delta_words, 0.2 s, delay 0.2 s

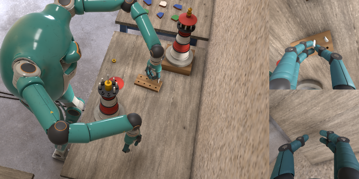R 45 1371 641, 0 100 0, 57 0 82, 30, tips 0 -24 145, 12 23 146, -12 23 147. L 167 1440 1113, -1 100 6, 72 5 -69, 0, tips 0 9 146, 12 -10 147, -12 -5 146. Base. Camera 1504, 4 82 58, 100 -4 0

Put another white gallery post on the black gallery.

R right 0 close 1t500500500i500500500m500500500 L right 2 up 57 near 14 ccw 5t500496499i500504499m500499500 B500500500
